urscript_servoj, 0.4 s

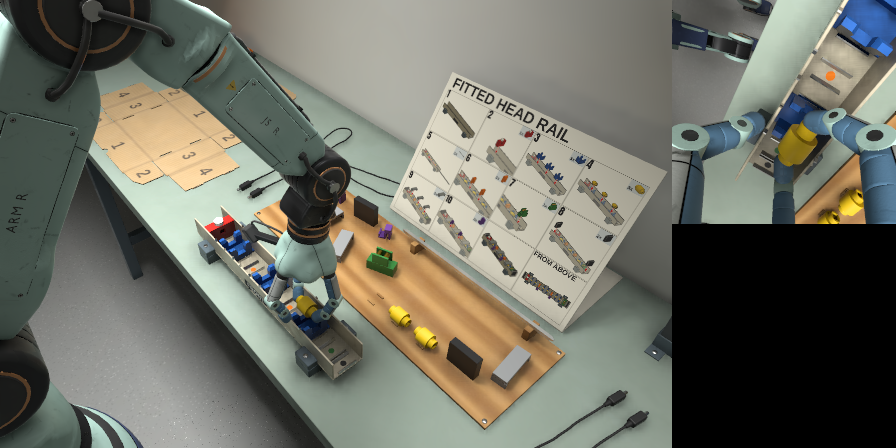R joints 15 19 120 3 42 -4, 341 -98 82, -16 4 -99, 96 -23 -17, 38, tips 0 -26 147, 24 13 146, -24 13 147. Torso joints 252. Base. Camera -44 -484 752, 57 46 -67, 61 -79 -2
servoj([0.2615, 0.3387, 2.0878, 0.0530, 0.7304, -0.0662])
rq_move(186)
set_thumb([0.000, -0.026, 0.147])
set_index([0.024, 0.013, 0.146])
set_middle([-0.024, 0.013, 0.147])
set_torso([0.252])
set_base([0.000, 0.000, 0.0000])

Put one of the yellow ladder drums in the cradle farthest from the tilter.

servoj([0.2588, 0.3954, 2.0907, 0.0572, 0.6702, -0.0689])
rq_move(213)
set_thumb([0.000, -0.027, 0.146])
set_index([0.017, 0.012, 0.145])
set_middle([-0.016, 0.012, 0.145])
